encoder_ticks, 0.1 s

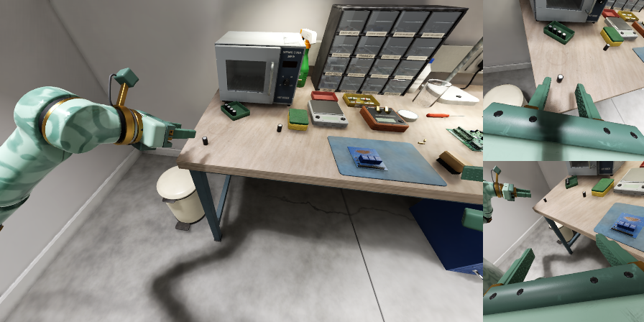R joints 15 58 50 143 -95 95 -27, 413 -269 163, 51 71 -48, 75 -64 -14, 110. L joints 62 58 -26 137 -152 88 9, 575 210 93, 74 -36 -57, -43 -90 2, 44. Torso joints 113. Camera 260 12 340, 68 10 -73, 15 -99 0
2214,2711,2618,3676,964,3124,1742,110,2752,2703,1750,3609,318,3049,2155,44,113

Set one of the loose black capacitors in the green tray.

2210,2715,2626,3675,972,3123,1742,110,2759,2709,1744,3613,319,3044,2162,44,113
